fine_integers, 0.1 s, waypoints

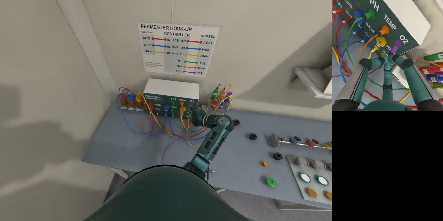R 567 -167 198, 80 12 -59, 19 -98 6, 0, tips 0 -7 152, 5 3 153, -6 3 153. Base. Camera 105 -1 815, 61 -1 -79, -1 -100 0
56749,-16704,19779,-27583,-3017,-14027,0,0,-663,15237,540,312,15289,-601,347,15304,0,0,0

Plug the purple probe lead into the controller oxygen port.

57844,-16982,18847,-27494,-3096,-14046,409,0,533,14538,-1116,-663,14199,1085,-645,14116,-47,0,0
